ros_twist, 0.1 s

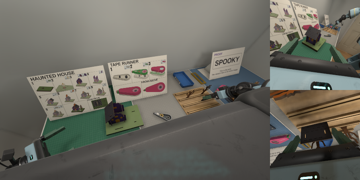R 342 -665 70, 48 0 -88, 0 100 0, 109. L 286 238 160, 45 -88 -14, -89 -46 -1, 109. Base. Camera 96 -21 624, 62 -18 -76, -28 -96 0

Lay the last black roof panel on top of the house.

right_twist: {linear: {x: 0.016, y: 0.008, z: -0.038}, angular: {x: 0.00, y: 0.00, z: 0.00}}
right_gripper: {position: 0.110}
left_twist: {linear: {x: 0.000, y: 0.000, z: 0.000}, angular: {x: 0.00, y: 0.00, z: 0.00}}
left_gripper: {position: 0.109}
cmd_vel: {linear: {x: 0.000, y: 0.000}, angular: {z: 0.00}}
